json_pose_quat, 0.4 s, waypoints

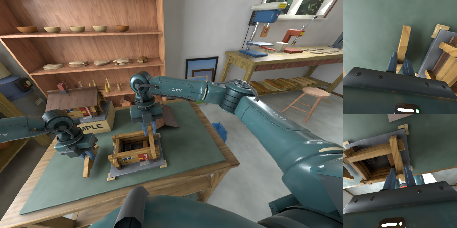R 439 -14 135, -15 0 -99, -1 -100 0, 23. L 440 250 48, 0 0 -100, -6 -100 0, 14. Base. Camera 112 -21 498, 74 -19 -64, -25 -97 0
{"right": {"position": [0.439, -0.014, 0.135], "rotation": [0.001, -0.997, 0.002, 0.077], "gripper": 0.023}, "left": {"position": [0.440, 0.250, 0.048], "rotation": [0.001, -1.000, 0.030, 0.000], "gripper": 0.014}, "base": [0.000, 0.000, 0.000]}

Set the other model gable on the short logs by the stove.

{"right": {"position": [0.468, -0.022, 0.165], "rotation": [0.002, -1.000, 0.002, 0.030]}, "left": {"position": [0.442, 0.219, 0.088], "rotation": [0.006, -0.999, 0.038, -0.001], "gripper": 0.010}}
